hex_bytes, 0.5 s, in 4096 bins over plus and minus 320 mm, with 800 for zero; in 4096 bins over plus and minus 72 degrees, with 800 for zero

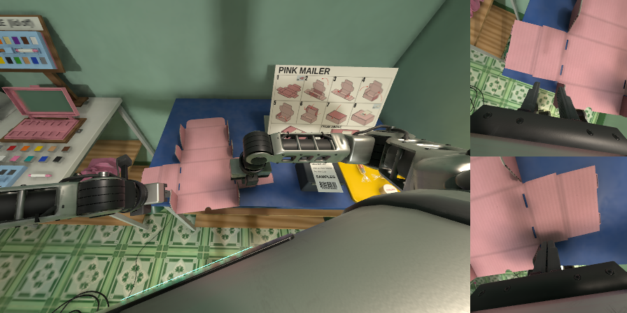R 34 482 240, -7 99 12, 99 6 12, 1. L -231 460 179, 1 93 37, 99 -6 11, 34. Base. Head -19 55. Camera 1311, 0 82 57, 100 0 0

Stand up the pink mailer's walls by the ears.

A1F74984F7C26EA802AB77D88A185F83EB1B818A23800800800800800
